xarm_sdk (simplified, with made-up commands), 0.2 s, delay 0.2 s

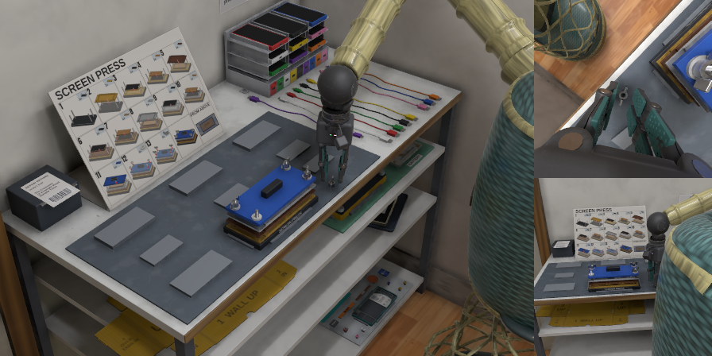R 533 -57 51, 0 0 -100, 97 24 0, 26. Base. Camera 80 1346 1107, 33 -74 -59, -91 -40 0
arm.set_servo_cartesian([532.6, -56.5, 51.3, -179.7, 0.0, 103.6])
arm.set_gripper_position(194)
base.move(0.0, 0.0, 0.0)

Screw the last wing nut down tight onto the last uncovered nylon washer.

arm.set_servo_cartesian([533.8, -56.7, 25.3, -179.8, 0.0, 103.1])
arm.set_gripper_position(0)
